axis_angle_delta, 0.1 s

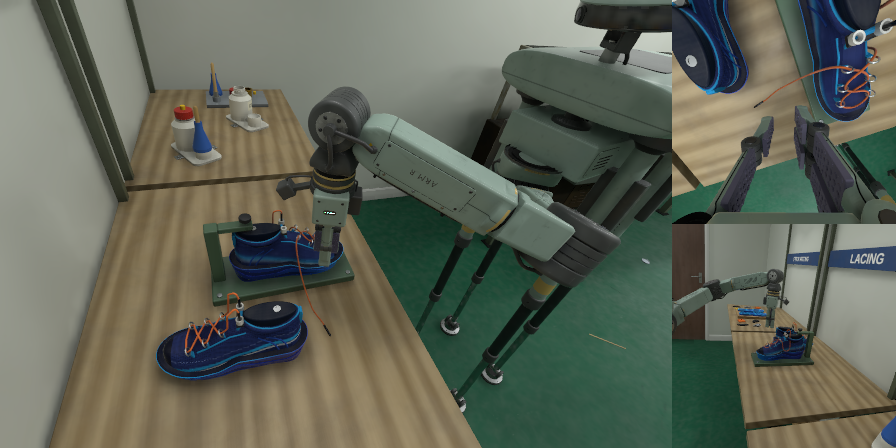R 739 -16 166, 0 -1 -100, -53 -85 1, 24. Base. Camera 960 341 577, -43 -64 -64, -87 48 10

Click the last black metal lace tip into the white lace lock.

position: 0.6 2.8 -4.0; rotation: 0.01 -0.03 -1.00 23.4
base: 0.0 0.0 0.0
